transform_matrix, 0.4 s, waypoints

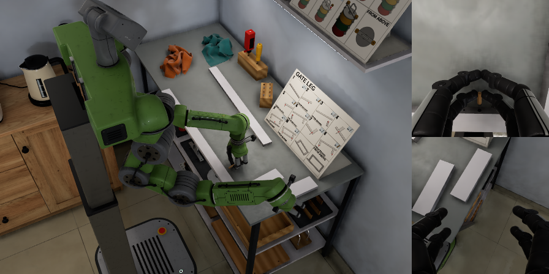R 501 -365 152, 43 25 -87, 49 -87 0, 100, tips 18 -58 146, 18 58 147, -18 58 147, -18 -58 147. L 491 -25 23, 4 0 -100, 1 -100 0, 0, tips 19 7 146, 18 -6 146, -18 -11 146, -18 9 147. Base. Camera -143 -1037 1463, 29 62 -73, 90 -44 -1
right matrix: 0.754 0.495 0.433 0.501 0.427 -0.869 0.250 -0.365 0.500 -0.003 -0.866 0.152; gripper: 0.100; thumb: 0.018 -0.058 0.146; index: 0.018 0.058 0.147; middle: -0.018 0.058 0.147; ring: -0.018 -0.058 0.147
left matrix: 0.999 0.014 0.038 0.491 0.014 -1.000 0.003 -0.025 0.038 -0.002 -0.999 0.023; gripper: 0.000; thumb: 0.019 0.007 0.146; index: 0.018 -0.006 0.146; middle: -0.018 -0.011 0.146; ring: -0.018 0.009 0.147
base: 0.000 0.000 0.000

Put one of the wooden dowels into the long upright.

right matrix: 0.753 0.495 0.433 0.501 0.428 -0.869 0.249 -0.364 0.500 -0.003 -0.866 0.152; thumb: 0.018 -0.058 0.147; ring: -0.018 -0.059 0.147
left matrix: 0.999 0.014 0.031 0.478 0.014 -1.000 -0.001 -0.025 0.031 0.001 -1.000 0.024; thumb: 0.019 0.003 0.144; index: 0.018 0.000 0.143; middle: -0.018 -0.002 0.143; ring: -0.018 0.000 0.143
